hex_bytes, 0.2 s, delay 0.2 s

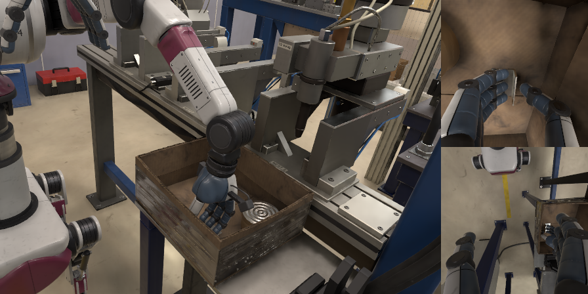R -261 160 589, 0 100 0, 75 0 66, 126, tips 0 -75 145, 23 74 147, 0 74 147, -23 74 147. L 24 516 558, -13 99 -2, -74 -11 -66, 18, tips 0 18 144, 23 -18 147, 0 -18 147, -23 -18 147. Camera 1349, 6 49 87, 99 -12 0

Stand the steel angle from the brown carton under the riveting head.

800800800800800800000800800800800800800800800800800800800800800800800800800E638007B07FF8008357FD8008357FC8008357FC
